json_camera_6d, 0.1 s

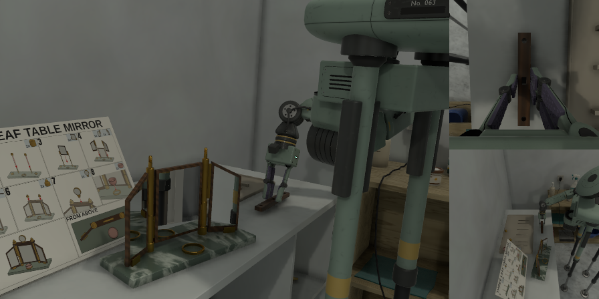R 144 132 1313, -23 97 -8, -84 -15 52, 23. Base. Camera 428, 5 -98 -21
{"arm": {"position": [0.144, 0.132, 1.313], "rotation": [-0.492, -0.189, -0.850, -0.840, -0.153, 0.520], "gripper": 0.023}, "base": [0.000, 0.000, 0.000]}

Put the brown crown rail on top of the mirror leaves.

{"arm": {"position": [0.123, 0.111, 1.297], "rotation": [-0.495, -0.162, -0.853, -0.845, -0.137, 0.516], "gripper": 0.012}, "base": [0.000, 0.000, 0.000]}
